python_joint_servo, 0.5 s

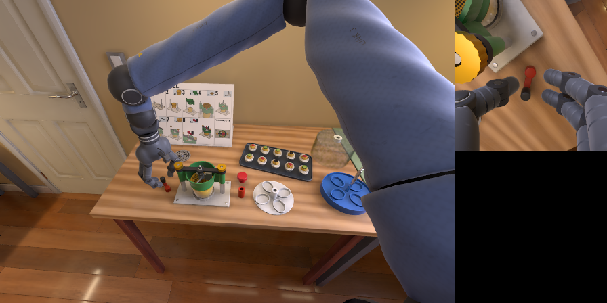R joints 113 6 -112 109 -64 15 68, 622 144 88, 0 0 -100, -57 82 0, 31, tips 0 -28 176, 15 26 178, -15 26 178. Torso joints 658. Base. Camera 139 -16 621, 73 -12 -67, -17 -99 0
arm.servo_j([1.974, 0.096, -1.949, 1.906, -1.124, 0.267, 1.182])
arm.gripper.move(0.031)
arm.move_thumb(0.000, -0.028, 0.176)
arm.move_index(0.015, 0.026, 0.178)
arm.move_middle(-0.015, 0.026, 0.178)
torso.move(0.658)
base.move(0.000, 0.000, 0.000)

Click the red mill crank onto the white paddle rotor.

arm.servo_j([1.913, 0.080, -1.998, 1.889, -1.092, 0.194, 1.187])
arm.gripper.move(0.027)
arm.move_thumb(0.000, -0.027, 0.176)
arm.move_index(0.015, 0.025, 0.179)
arm.move_middle(-0.015, 0.025, 0.179)
